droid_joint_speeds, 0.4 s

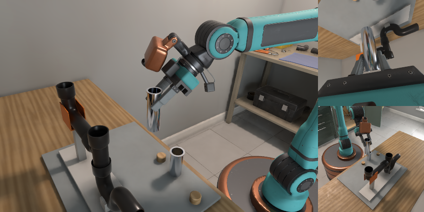R joints 41 -12 108 1 39 -2, 542 -410 238, 54 -45 -71, 64 77 0, 37. Camera 985 -118 529, -74 -46 -50, -55 84 4

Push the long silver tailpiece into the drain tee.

[-0.14, 0.27, -0.54, -0.13, 0.28, 0.19, 1.00]
